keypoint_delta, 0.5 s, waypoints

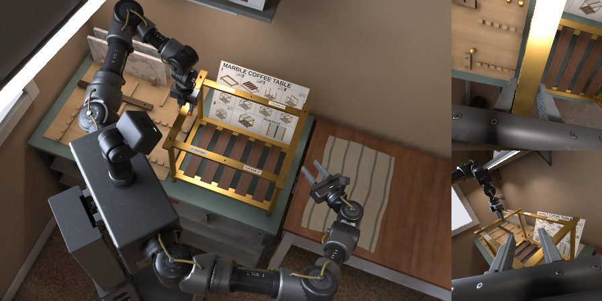R 357 1323 687, -48 14 87, 87 1 49, 40. L -77 1487 1025, 0 100 0, 94 0 -34, 35. Base. Camera 1849, 5 87 49, 100 -5 0

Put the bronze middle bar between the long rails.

R500500501 L499476502505499499496499502 B500500500
